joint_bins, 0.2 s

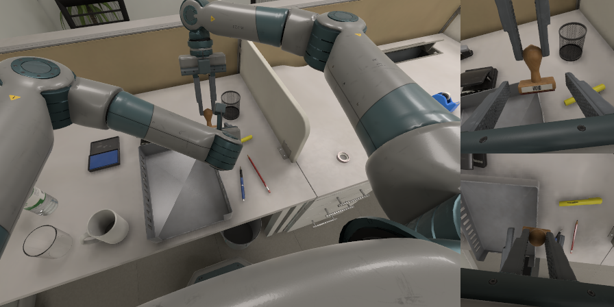R joints 85 22 -87 74 -75 99 -122, 622 -110 201, -37 8 -93, -9 -99 -5, 29. L joints 87 -2 -115 114 -151 96 -61, 584 -103 154, 80 -5 -60, -10 -99 -5, 100. Torso joints 716. Camera 125 -24 679, 54 -18 -82, -31 -95 0

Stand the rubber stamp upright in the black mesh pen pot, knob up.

130 130 127 126 121 125 123 0 129 128 128 135 129 133 132 199 132
